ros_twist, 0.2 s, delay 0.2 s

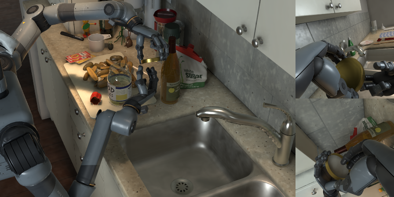R 564 0 1173, 25 64 73, 81 27 -51, 38, tips 17 20 124, 26 74 125, 6 74 124, -13 40 67. L 605 37 1193, -7 -56 -83, -62 68 -40, 76, tips 16 0 124, 28 -92 125, 6 -93 125, -13 -42 57. Camera -5 -1255 2075, 33 73 -60, 91 -41 1

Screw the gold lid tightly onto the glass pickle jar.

right_twist: {linear: {x: -0.053, y: 0.099, z: -0.099}, angular: {x: -0.80, y: -0.17, z: -0.33}}
right_gripper: {position: 0.090}
right_thumb: {thumb_x: 0.000, thumb_y: -0.052, thumb_z: -0.002}
right_index: {index_x: 0.003, index_y: 0.045, index_z: 0.001}
right_middle: {middle_x: 0.000, middle_y: 0.056, middle_z: 0.001}
right_ring: {ring_x: 0.000, ring_y: 0.000, ring_z: 0.000}
left_twist: {linear: {x: -0.008, y: 0.076, z: -0.051}, angular: {x: 0.34, y: 0.19, z: 0.77}}
left_gripper: {position: 0.061}
left_thumb: {thumb_x: 0.000, thumb_y: 0.000, thumb_z: 0.000}
left_index: {index_x: 0.000, index_y: 0.000, index_z: 0.000}
left_middle: {middle_x: 0.000, middle_y: 0.000, middle_z: 0.000}
left_ring: {ring_x: 0.000, ring_y: 0.000, ring_z: 0.000}
